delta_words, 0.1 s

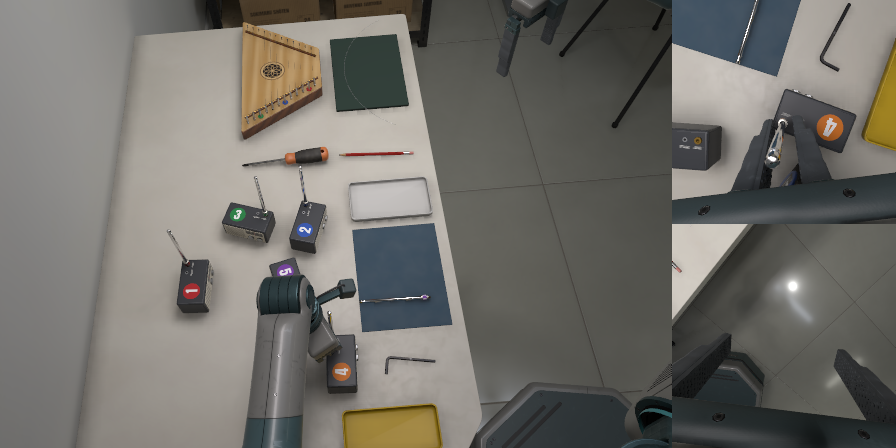R 362 914 945, 0 100 0, 77 0 64, 128. L -56 1054 372, 20 97 11, 50 0 -87, 23. Camera 1126, -4 86 51, 100 4 0

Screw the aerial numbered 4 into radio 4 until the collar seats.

R right 0 tipaway 0 L right 3 near 3 ccw 32
